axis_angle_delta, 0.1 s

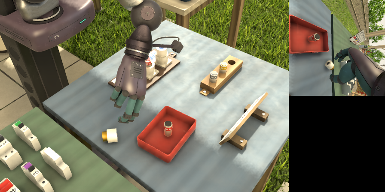R 548 -145 87, -34 -32 -88, 72 -69 -3, 51, tips 15 14 124, 24 80 126, 6 80 125, -10 41 65, -21 39 60. Camera 937 -513 659, -46 54 -71, 79 62 -5

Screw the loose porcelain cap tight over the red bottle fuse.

position: 1.6 -1.6 -1.0; rotation: -0.77 0.60 -0.20 9.9; gripper: 5.2; thumb: 0.0 0.1 0.0; index: 0.0 0.0 0.0; middle: 0.0 0.0 0.0; ring: 0.0 0.0 0.0; little: 0.1 0.0 -0.1
